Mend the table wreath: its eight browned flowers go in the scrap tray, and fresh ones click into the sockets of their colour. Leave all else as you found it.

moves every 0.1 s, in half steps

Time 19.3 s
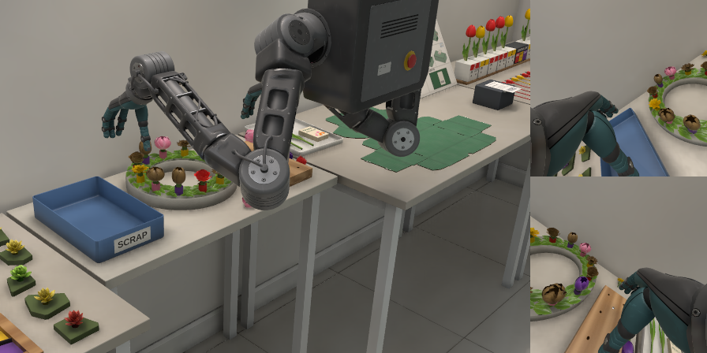C525 R504675715500600500427500569096t515488623i521606624m504606625r487607622e598676696 L429659634499600500573500432096t515512623i521394624m504394625r487393622e507649563

hold
R500496500 L500496500
R500486500e500486500 L500486500e500486500
R500472500e502470500 L500472500e500472500
R500458500e500458500 L500458500e500458500
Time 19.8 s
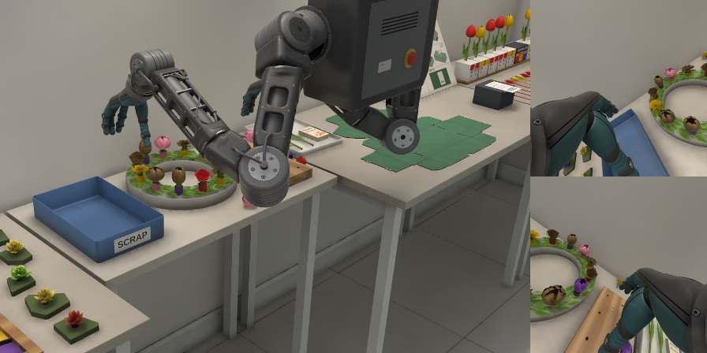C525 R504672715500600500427500568096t515488623i521606624m504606625r487607622e598673696 L429656634499600500573500432096t515512623i521394624m504394625r487393622e507646563

R500450500e496456499 L500450500e496456499
R500444500e492454498 L500444500e494454499
R500450500e496454499 L500450500e496454499
R500454500e500456500 L500456500e500456500
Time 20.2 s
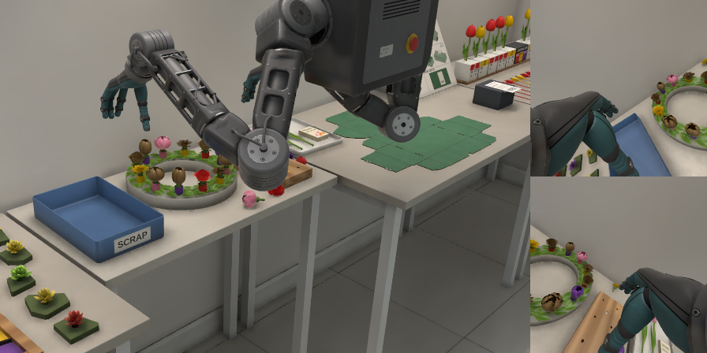C525 R504661715500600500427500568096t515488623i521606624m504606625r487607622e597664696 L428645634499600500573500432096t515512623i521394624m504394625r487393622e506637563

R500458500e500456500 L500458500e500456500
R500456500e500456500 L500456500e500456500
R498456500e500456500 L500456500e500456500
R500456500e500456500 L500458500e502456500
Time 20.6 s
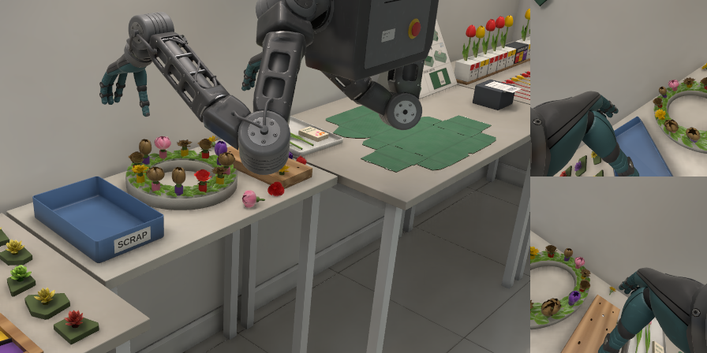C525 R504653715500600500427500568096t515488623i521606624m504606625r487607622e597655696 L429637634499600500573500432096t515512623i521394624m504394625r487393622e506628563

R500456500e500456500 L500456500e500456500
R500458500e502456500 L500456500e500456500
R500458500e502456500 L500456500e500456500
R500458500e502456500 L500458500e502456500
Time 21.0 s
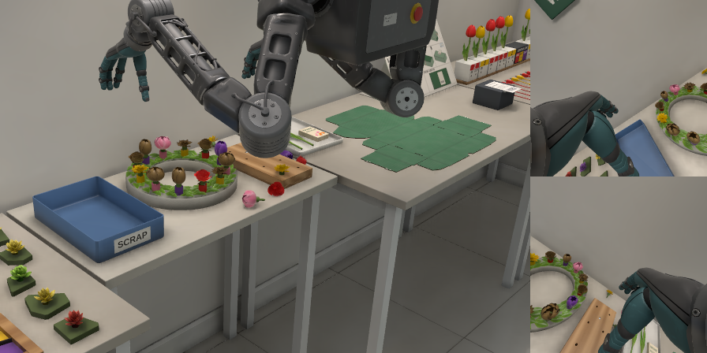C525 R504644715500600500427500568096t515488623i521606624m504606625r487607622e597647696 L429628634499600500573500432096t515512623i521394624m504394625r487393622e506620563

R500464500e506456501 L500464500e506456501
R500476500e510462502 L500476500e508464500
hold
hold
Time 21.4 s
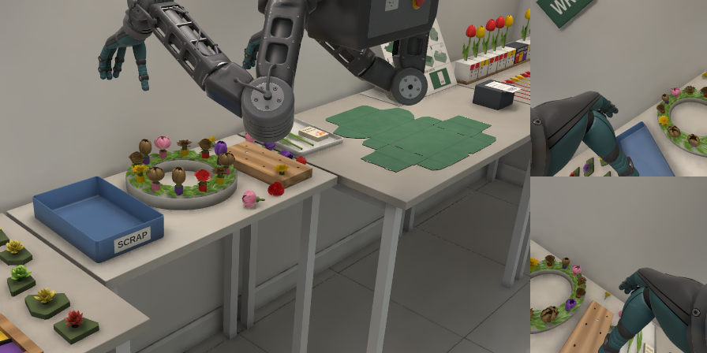C525 R504639715500600500427500569096t515488623i521606624m504606625r487607622e599639696 L429623634499600500573500432096t515512623i521394624m504394625r487393622e507612563

hold
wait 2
R500498500
Lm500502500
Li498500500m500519499r500511501
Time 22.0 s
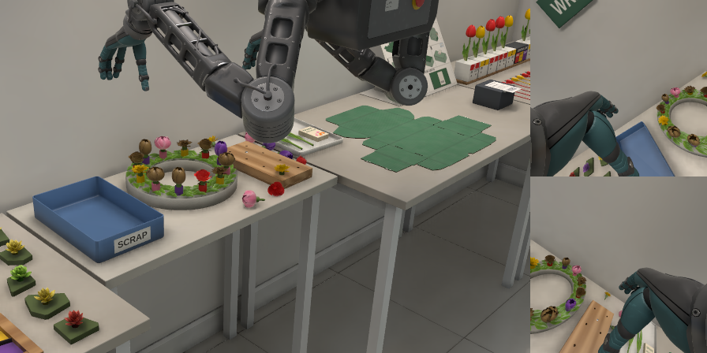C525 R504639715500600500427500568096t515488623i521606624m504606625r487607622e598640696 L429623634499600500573500432096t515512623i521394624m504395625r487393622e507613563

Li496500500m500544485r500542494
Li495500500m502555462r502563467
Lm502541456r503551448
Li498500500m502517469r503523456
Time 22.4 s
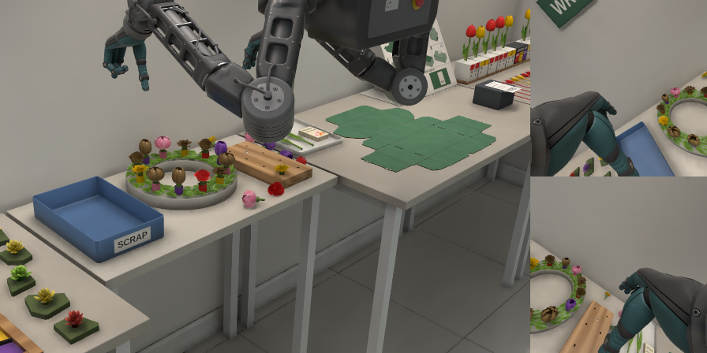C525 R504638715500600500427500568096t515488623i521606624m504606625r487607622e598640696 L429623634499600500573500432072t515512623i516396624m506455585r490460581e507613563

hold
Lm500501494r500500492
Lm500500496r500499496
Rm500498500
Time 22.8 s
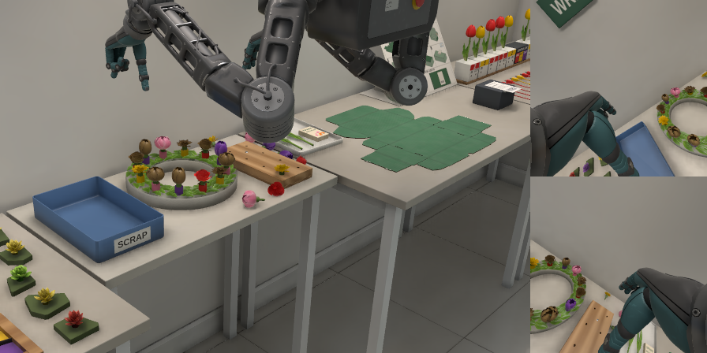C525 R504638715500600500427500568096t515488623i521606624m504606625r487607622e598640696 L429623634499600500573500432072t515512623i515394624m506456575r490460567e507613563

Ri498500500m500481499r500489501
Ri496500500m500456485r500458494
Ri495500500m502445462r502437467
Rm502459456r503450448
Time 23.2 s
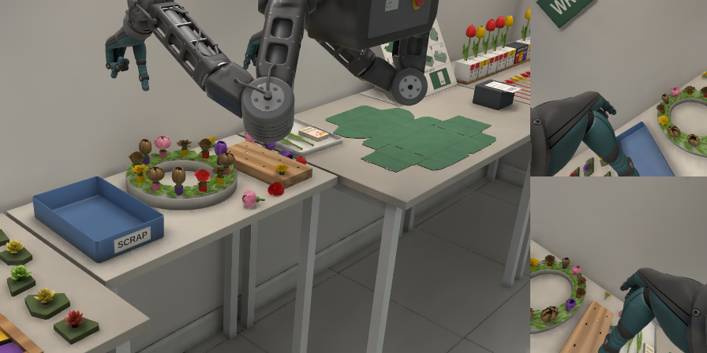C525 R504638715500600500427500568076t515488623i517605624m505552599r488550602e598640696 L429623634499600500573500432072t515512623i515394624m506456575r490460566e507613563

Ri498500500m502483469
Rr501496479
Rm500499494r500499493
Rt500501500i500499500m500500496r500500495 Lt500499500i500501500
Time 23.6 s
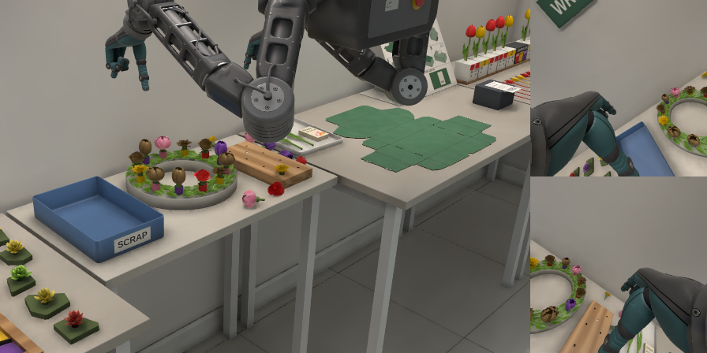C525 R504638715500600500427500568072t515488623i515605624m506544577r490539569e598640696 L429623634499600500573500432072t515512623i515395624m506456575r490460566e507613563

R513516517500502500500t500512501i500489501m500500497e520506531 L507522516500502500500t500488501i500511501
R535542545500508500500t500514501i500488501r500501498e551510555 L515558540500508500500t500488501i500512501
R554564572500512500500t500508502i500492502m500500499e578506563 L525588561500512500500t500492502i500508502m500500499
R559570577500512500500t500521501i500479501m500500497r500501498e589500580 L528598566500512500500t500479501i500521501m500500497r500500498
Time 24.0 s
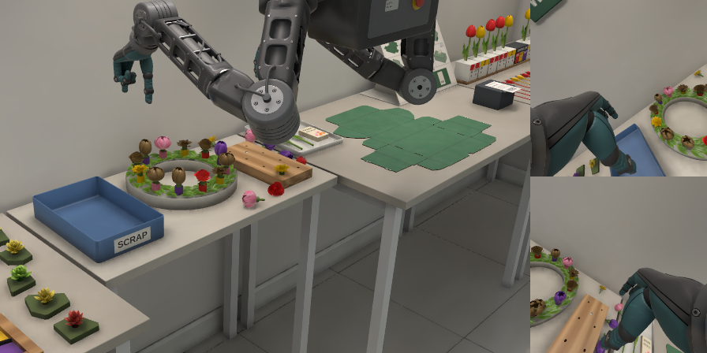C525 R512647724500600500431500572053t515500625i515593626m506544574r490540566e607641705 L432635642499600500569500428054t515501625i515406626m506456574r490460566e509614564

R557570574500512500500t500507500i500492500m500500499r500500499e588490581 L526596565500512500500t500492501i500508501m500500499r500500499
R554570578500514500500t501522498i501479498m500500498r500500498e586484563 L526596567500512500500t501478499i501521499m500500498r500500498
R557572576500514500500t500493499i500508499m500500502r500500501 L526596565500514500500t500506499i500492499m500500502r500500501
R557572574500512500500 L527596563502514500500
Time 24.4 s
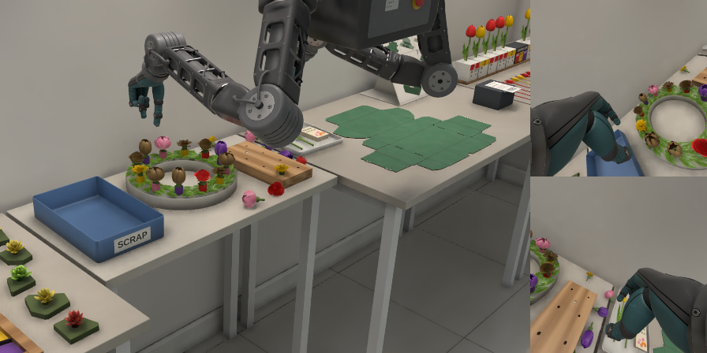C525 R523662739500600500438500578035t515513625i516581626m506544573r490540565e624638717 L437654655500600499562500422035t515487625i516419626m506456573r490460565e509617567

R557570574500512500500 L526596565502512500500
R557570576500512500500 L528596568500512500500
R557570574500512500500 L526596567500512500500
R555568572500514500500 L524594565500512500500
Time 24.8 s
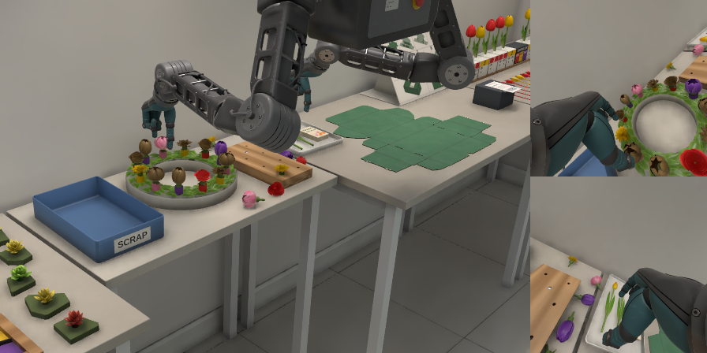C525 R534676754500600500444500583047t515504625i515589625m506544575r490541566e637633721 L442674669500600500556500417047t515495625i515411626m506456575r490459566e508624574

R543550555 L520570548502510500500
R521524527 L511534523
R503506505
Re501500504
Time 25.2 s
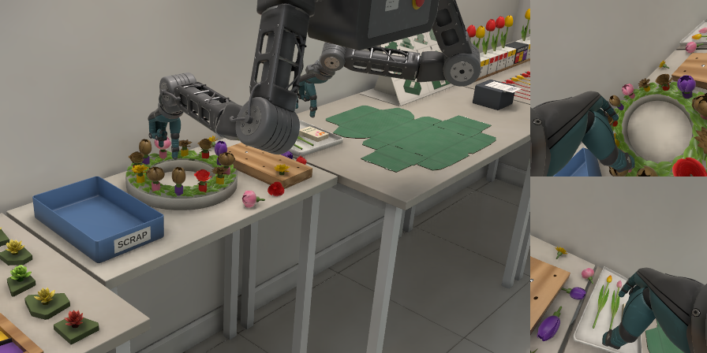C525 R538681760500600499447501585047t515504625i515589625m506544575r490541566e641630722 L444681673499600500553501415047t515496625i515411626m506456575r490459566e507627578

hold
hold
R500498500500502500500 B500500502
B500503511
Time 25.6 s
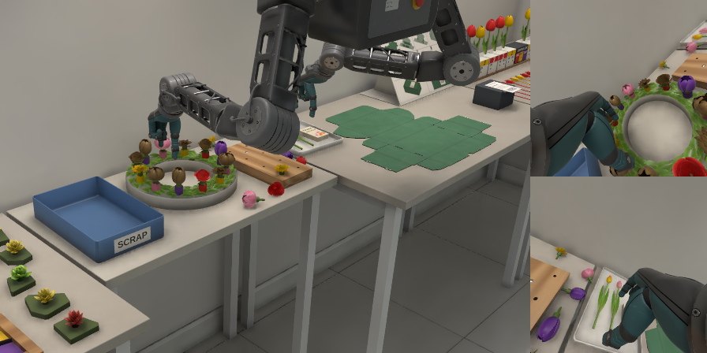C525 R538680760500600500447500585047t515504625i515589625m506544575r490541566e641630723 L444681673500600500553501415047t515496625i515411626m506456575r490459566e507627578

R500500500 B500507528
B500511546
B501514560
B501516567
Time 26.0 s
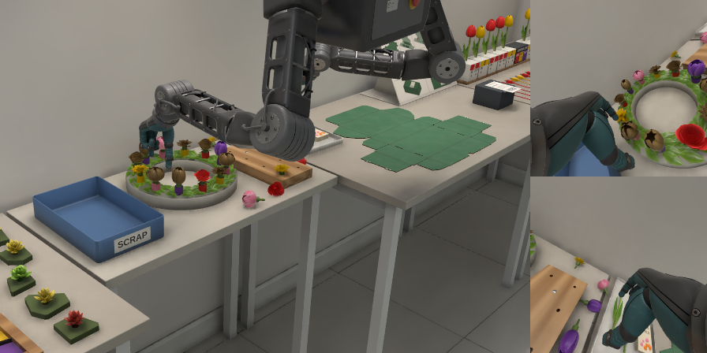C525 R522681752500600500436500577047t515504625i515589625m506544575r490541566e631630728 L440681654500600500564501423047t515496625i515411626m506456575r490459566e515627570

B502516567
B502514560
L499500502 B502511547
B502507529
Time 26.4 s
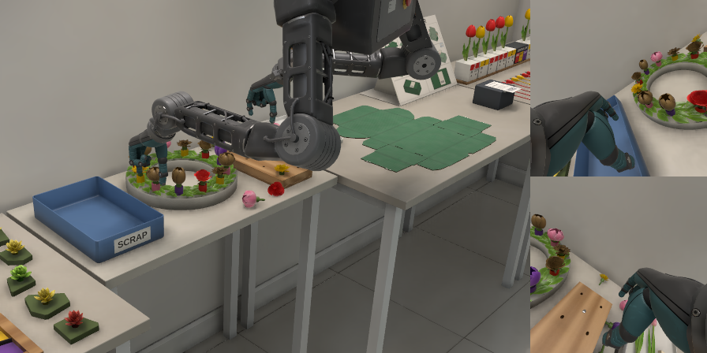C525 R504681740500600500425500566047t515504625i515589625m506544575r490541566e615630734 L439680630499600500575501434047t515496625i515411626m506456575r490459566e527627559

hold
hold
hold
hold
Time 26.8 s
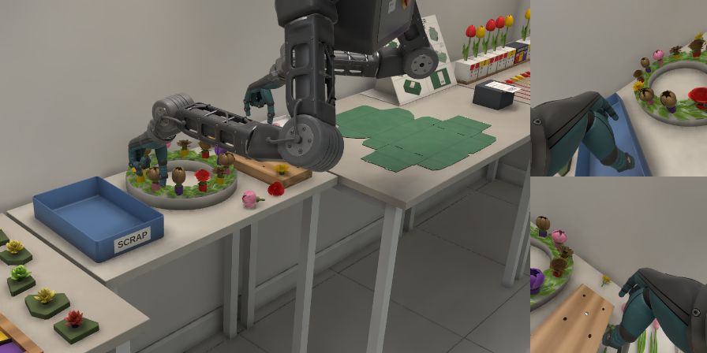C525 R504681740500600500425500566047t515504625i515589625m506544575r490541566e613630735 L439681630500600500576501435047t515496625i515411626m506456575r490459566e528627558

hold
hold
hold
E495500
E476498
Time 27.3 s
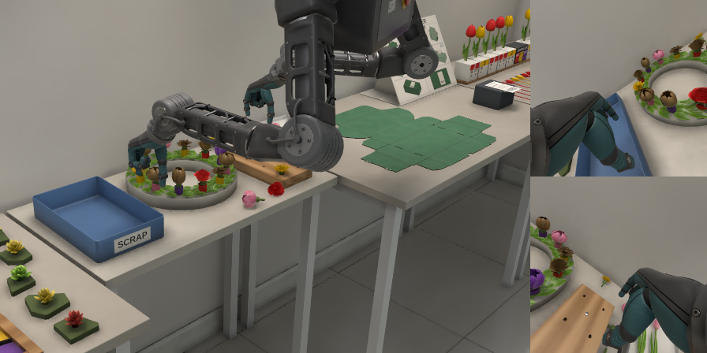C525 R504681740500600500425500566047t515504625i515589625m506544575r490541566e613630735 L439681630499600500576501435047t515496625i515411626m506456575r490459566e528627558

E445496
E409493
E379491
E360489
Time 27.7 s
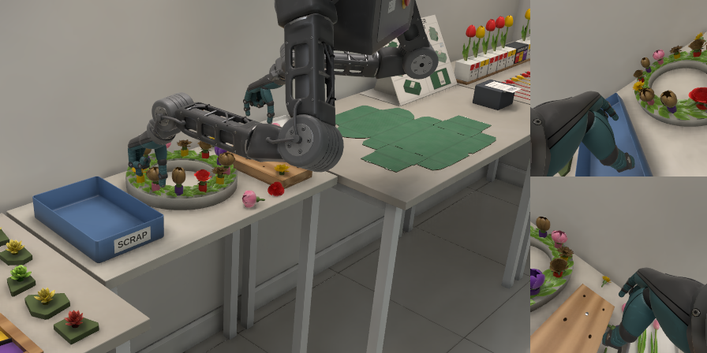C525 R504681740500600500425500566047t515504625i515589625m506544575r490541566e613630735 L439681630499600500576501435047t515496625i515411626m506456575r490459566e528627558

E356489
E368489
E394492
E430494
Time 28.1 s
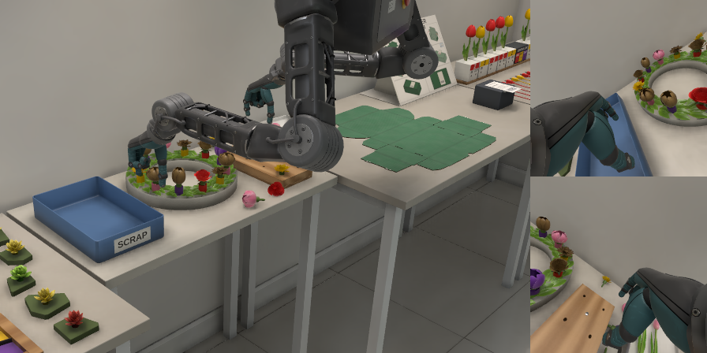C525 R504681740500600500425500566047t515504625i515589625m506544575r490541566e613630735 L439681630499600500576501435047t515496625i515411626m506456575r490459566e528627558

hold
hold
hold
hold
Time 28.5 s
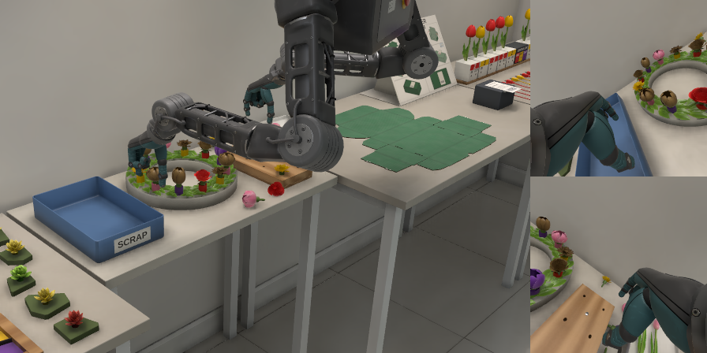C525 R504681740500600500425500566047t515504625i515589625m506544575r490541566e613630735 L439681630499600500576501435047t515496625i515411626m506456575r490459566e528627558

hold
hold
R505500496511500490500 L512500525500502500500t500498500i500503500
R510498493522502481500 L524502553500504500500t500492500i500504500
R513498491528504475500 L534502579500506500500t500497500i500504500
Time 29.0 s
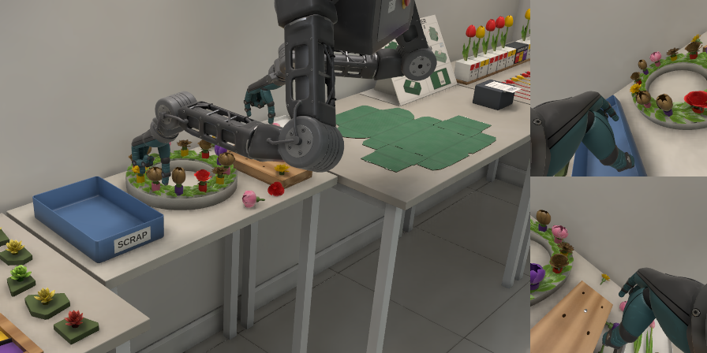C525 R505681739506600506425501566047t515504625i515589625m506544575r490541566e611632733 L441681634499600500575501434044t515493625i515413626m506456575r490459566e528628560

R513498491528504475500 L539502588500506500500t500497500i500504500
R515500490528502475500 L543500592500508500500t500498500i500505500
R513498491530502474500 L542502591500508500500
R513500491529502473500 L534508579500508500500t500498500
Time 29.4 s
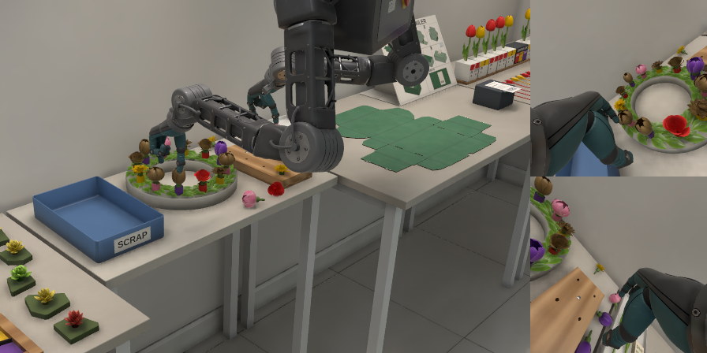C525 R509680739524594526426500568047t515504625i515589625m506544575r490541566e605635729 L449681652499600500571501430037t515489625i515419626m506456575r490459566e529634570

R511498490526502476500 L527516560t500497500i500504500m500500499
R508500494517502485500 L516512532t501487498i501515498m500500497r500500498
R505500497 Lt500496500i500505500m500500499r499500500
L500502500500502500500t499502500i499495500m500500501
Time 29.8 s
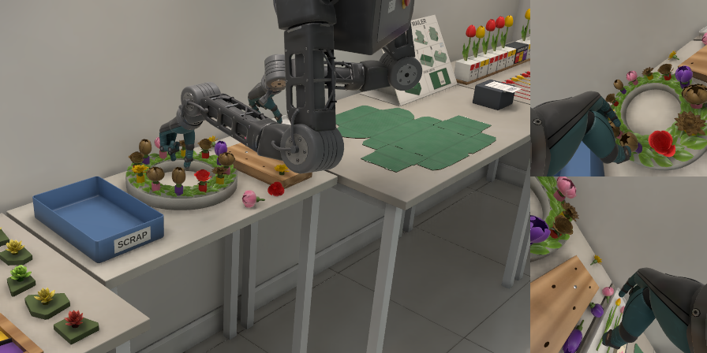C525 R511680738534586537427500569047t515504625i515589625m506544575r490541566e600637727 L453683660499600500570500429023t516481624i516429625m506456573r490459565e530636576

Lr500500501
Lt500504500
Li500498500
L499514498t500495500i500504500
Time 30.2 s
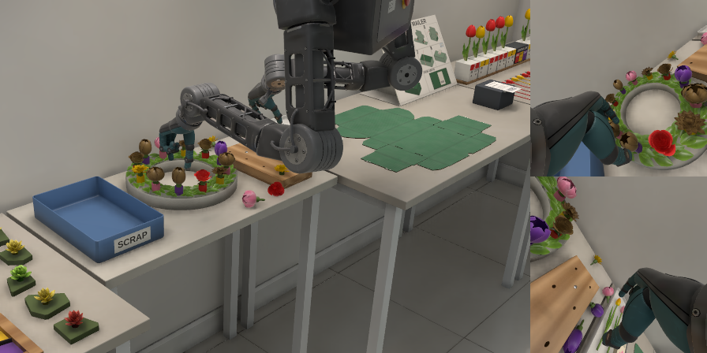C525 R511680738534587537427500569047t515504625i515589625m506544575r490541566e600637727 L453683660499600500569500428034t515487624i515420625m506456574r490459566e530636575

L498538496t501485498i501513498m500500498r500500498
L500554496t500493500i500506500m500501500r500501500
L501550497t500502500i500498500r500500501
L500534500m500500501r500500501
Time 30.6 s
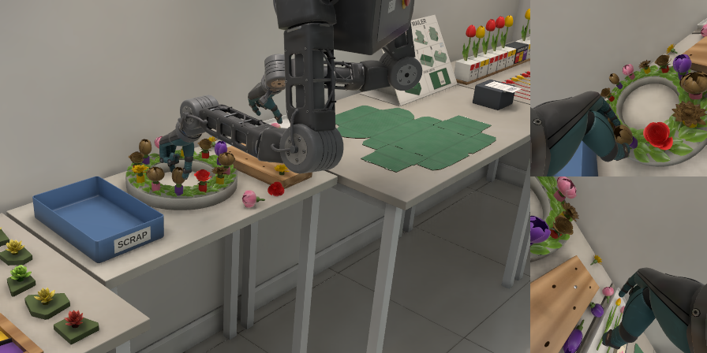C525 R511680738534587537427500569047t515504625i515589625m506544575r490541566e600637727 L453692660500600500569500428022t515479624i515426625m506457574r490460566e530636576

hold
Lt500502500
L500500500
hold
Lt500494500i500505500
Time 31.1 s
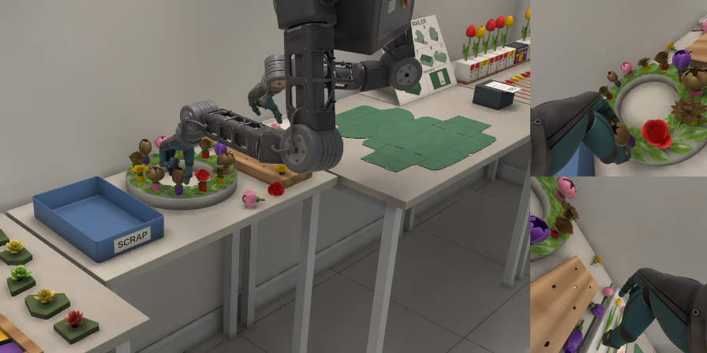C525 R511680738534587537427500569047t515504625i515589625m506544575r490541566e600637727 L452694660499600500569500428029t515483624i515423625m506456574r490460566e530636576

Lt500488500i500511500
Lt500488500i500511500
Lt500498500i500502500
Lt501492498i501507498m500500498r500500498
Lt502483495i503516495m500500497r500500497
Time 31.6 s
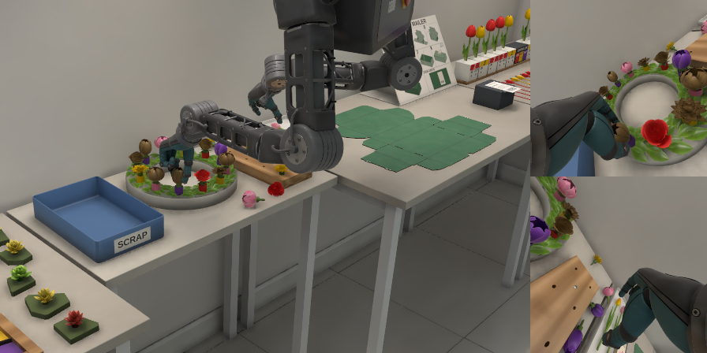C525 R511680738534587537427500569047t515504625i515589625m506544575r490541566e600637727 L452694660499600500569500428018t515476624i515430625m506456573r490460565e530636576

Lt502477493i503521494m500500497r500500497
L500494500m500500497r500500497
L500488500t501477493i502522493m500500497r500500497
L498476501t502477493m500500497r500500497
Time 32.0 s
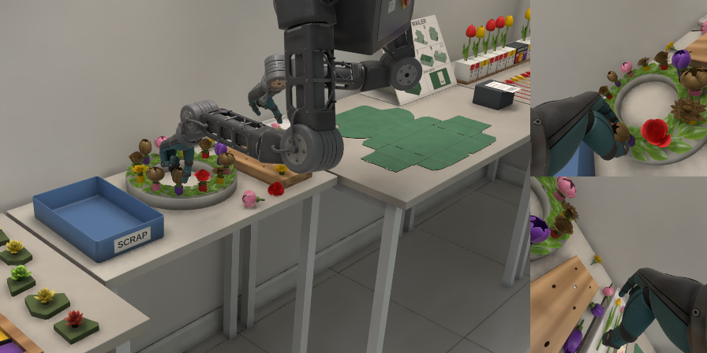C525 R511680738534587537427500569047t515504625i515589625m506544575r490541566e600637727 L453693660499600500569500428016t515474624i515430625m506456569r490460561e530636576

L498464501t502478493i503523493m500500497r500500497
L500458500m500500497r500499497
L500456500
L500468500m500500497r500499498
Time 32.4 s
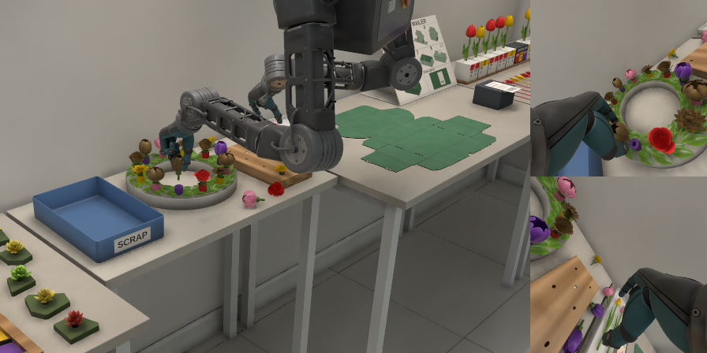C525 R511680738534587537427500569047t515504625i515589625m506544575r490541566e600637727 L452685660499600500569500428016t515474624i515430625m506456566r490459558e530636575

hold
hold
Li503523493m500499499r500499499
hold
L487498491500502500500t502481495i503520495m500499499
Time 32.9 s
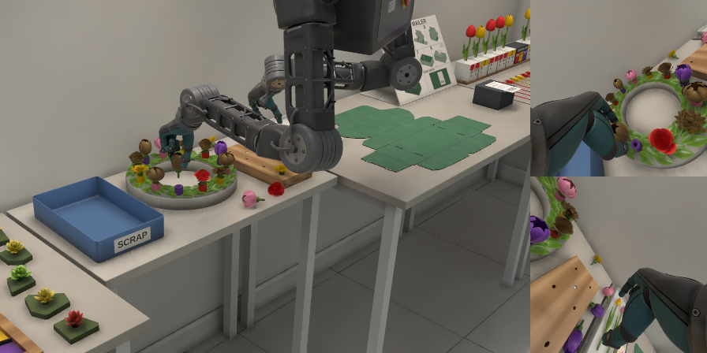C525 R511680738534587537427500569047t515504625i515589625m506544575r490541566e600637727 L452684660499600500569500428016t515474624i515430625m506456563r490458556e529636575

L466496476502506499500t501483495i502518495
L443494457500512500500t501485496i502516496e450488466
L425496443500516500500t501486496i501515496e435482458
L418500438500518500500t501487497i502514497
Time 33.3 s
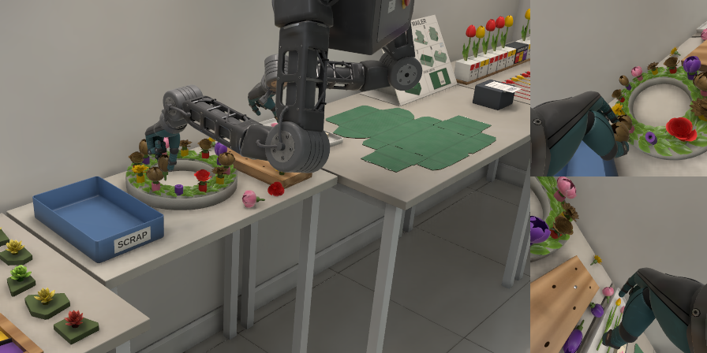C525 R511680738534587536427500569047t515504625i515589625m506544575r490541566e600637727 L443683652500600500564500423017t515474624i515430625m506455563r490457556e521634569

L415502435500518500500
L415506435500518500500t501488497i502513497
L416512437500518500500
L426532445500518500500
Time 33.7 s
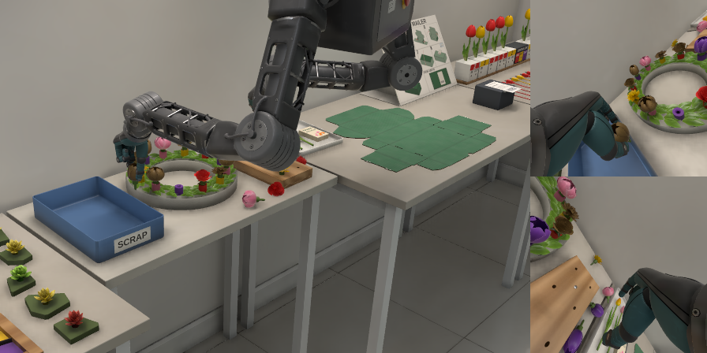C525 R511680738534587536427500569047t515504625i515589625m506544575r490541566e600637727 L426684640500600500554500416017t515475624i515430625m506455563r490457556e506628561

L445560460500518500500e457494508
L469580477500518500500i502512497e473506522
L489582492500516500500
L499560498500510500500
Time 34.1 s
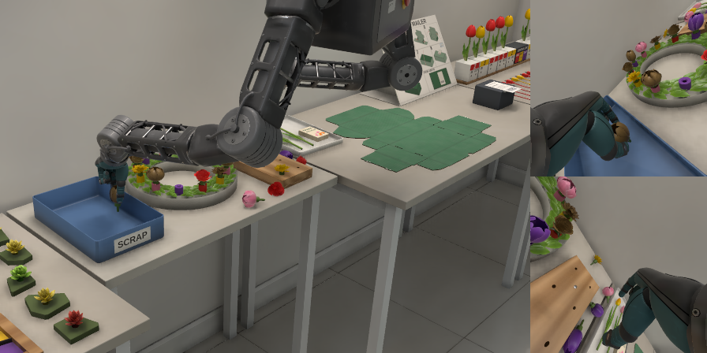C525 R511680738534587537427500569047t515504625i515589625m506544575r490541566e600637727 L418698634500600500543500410017t515475624i515430625m506455563r490457556e498627564

L503530501
L500508500500502500500
hold
hold
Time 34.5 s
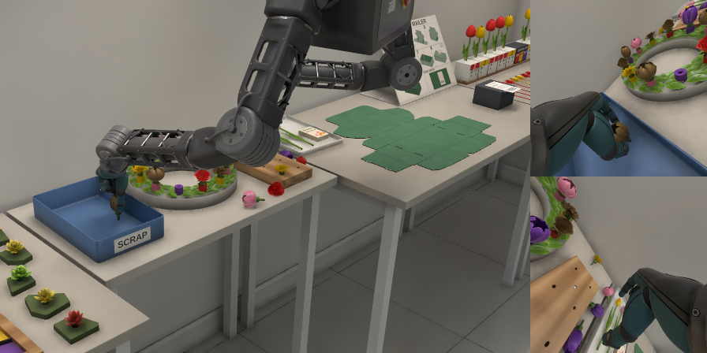C525 R511680738534587537427500569047t515504625i515589625m506544575r490541566e600637727 L418702634500600500541500409017t515475624i516430625m506455563r490457556e498628565

Lt501491498i501509498
Lt500497500i500503500
L500498500t500501500i500499500
Lt500503500i500497500
Lt500505500i500495500
Lt500517500i500483500m500501505r500501504
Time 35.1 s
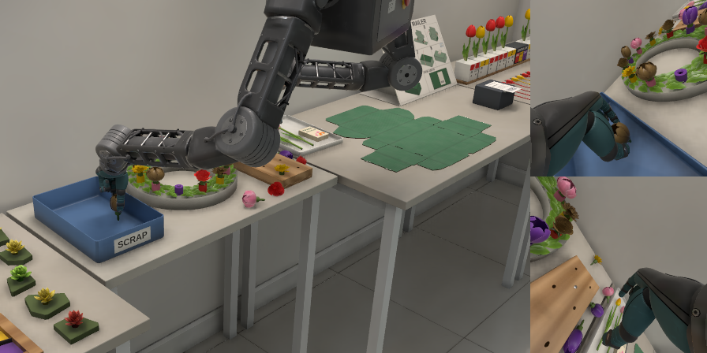C525 R511680738534587537427500569047t515504625i515589625m506544575r490541566e600637727 L418702634500600500541500409022t515478624i515427625m506455563r490457556e498628565

Lt500515500i500487500m500501506r500501505
Lm500500506r500501506
Lm500500506r500501505
Lm500500505r500501505
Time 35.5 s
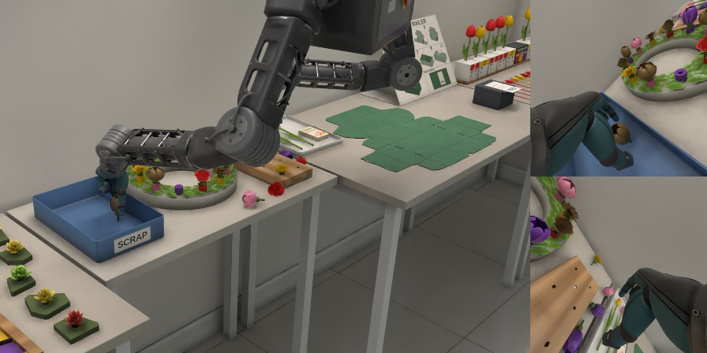C525 R511680738534587537427500569047t515504625i515589625m506544575r490541566e600637727 L418702634500600500541500409043t515493624i515414625m506456570r490459563e498628565

hold
L500496500m500500502
L500488500t500499500
L500464500500502500500
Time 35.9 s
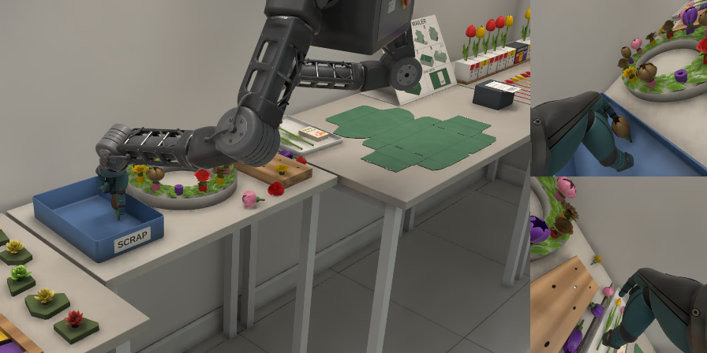C525 R511680738534587537427500569047t515504625i515589625m506544575r490541566e600637727 L418701634500600500541500409043t515493624i515414625m506456574r490460566e498628565

L502440504500504500500
L512430521500512500500
L528436544500520500500
L546456571502526499500
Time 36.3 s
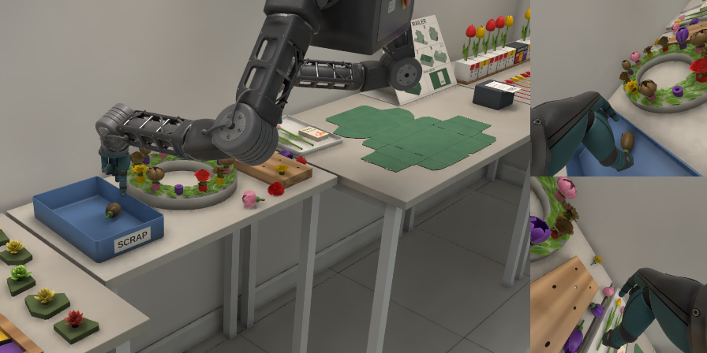C525 R511680738534587536427500569047t515504625i515589625m506544575r490541566e600637727 L420688638500600500534500406043t515493624i515414625m506456574r490460566e497625561

L557478584502526499500
L562492590500526500500
L559496589500526500500
L549498578500522500500
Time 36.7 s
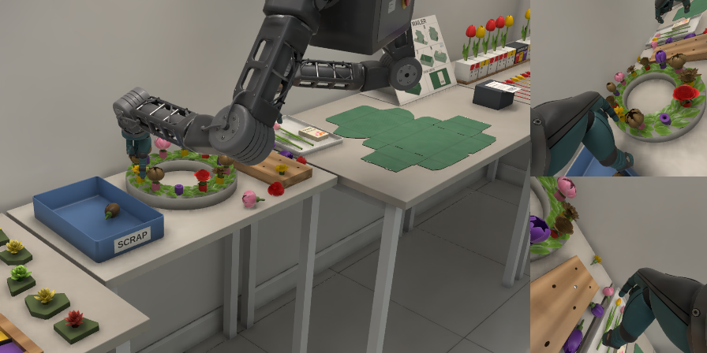C525 R511680738534587537427500569047t515504625i515589625m506544575r490541566e600637727 L432685655500600500516500401043t515493624i515414625m506456574r490460566e495628567

L540502563502518499500
L525502537502512499500
hold
hold
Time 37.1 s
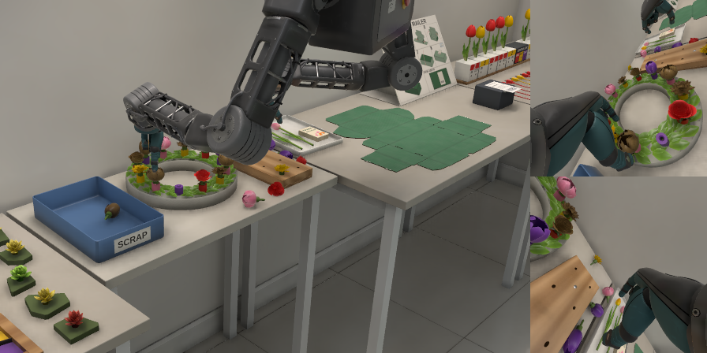C525 R511680738534587537427500569047t515504625i515589625m506544575r490541566e600637727 L438686664500600500507500400043t515493624i515414625m506456574r490460566e494629571

hold
hold
L499522498t501497500i500503500
L498542496t501493500i500507500m500500499r500500499
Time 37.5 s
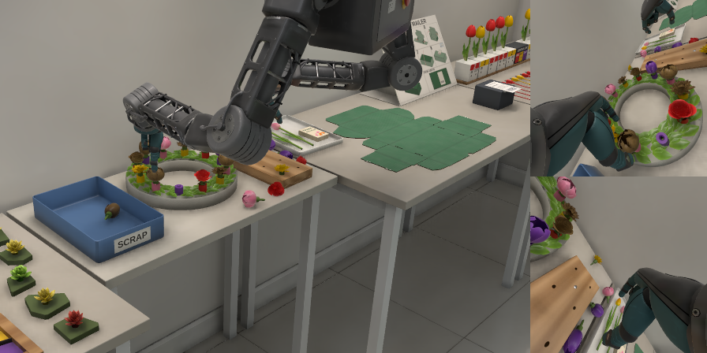C525 R511680738534587537427500569047t515504625i515589625m506544575r490541566e600637727 L437687663500600500507501400042t515492624i515414625m506456574r490460566e494630571

L501546497t500498500i500503500m500501500r500501500e512510514
L500534500t500493500i500507500m500500499r500500499
L500520500t500501500i500498500m500500501r500500501
hold
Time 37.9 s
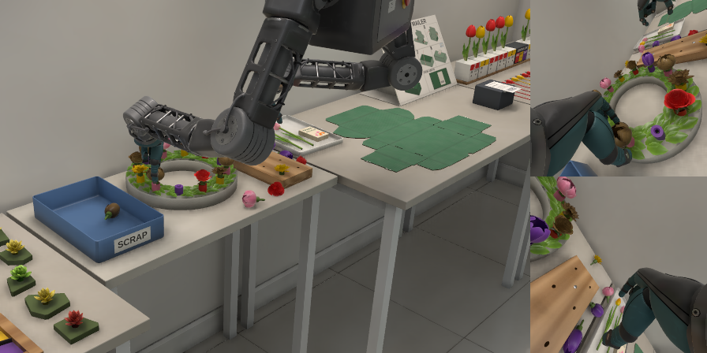C525 R511680738534587537427500569047t515504625i515589625m506544575r490541566e600637727 L437694663500600500507500400033t515486624i515421625m506456573r490460565e495631573

Lt500503500
hold
hold
Lt500488500i500512500
Lt500487500
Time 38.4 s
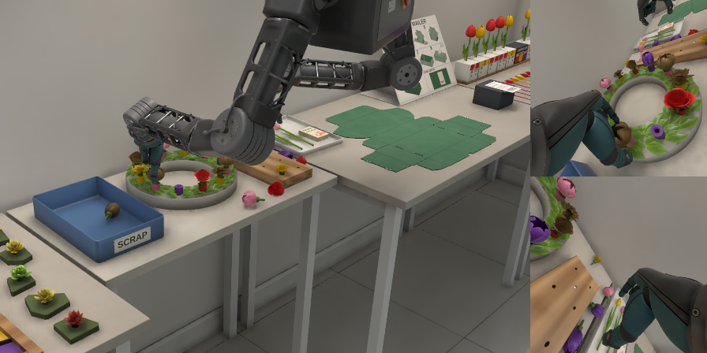C525 R511680738534587537427500569047t515504625i515589625m506544575r490541566e600637727 L437694663500600500507500400034t515487624i515420626m506456574r490460566e495631573

Lt500488500i500512500
Lt500501500i500502500m500500499
Lt500495498i501509498m500500497r500500498
Lt501487497i502517496r500500497
L499498498t501484496i502519495m500500497
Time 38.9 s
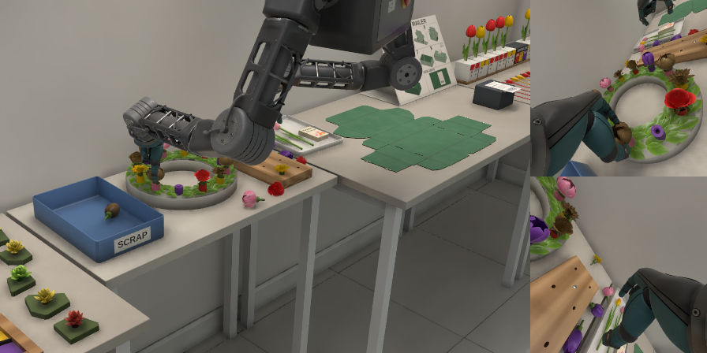C525 R511680738534587537427500569047t515504625i515589625m506544575r490541566e600637727 L437694663500600501507501400023t515479624i515425625m506456572r490460564e495631574

L499492498t501481496i502522495m500500497r500500497
L499484498m500500497r500500497
L499472498i503521495m500500497
L499460498m500500497r500500497
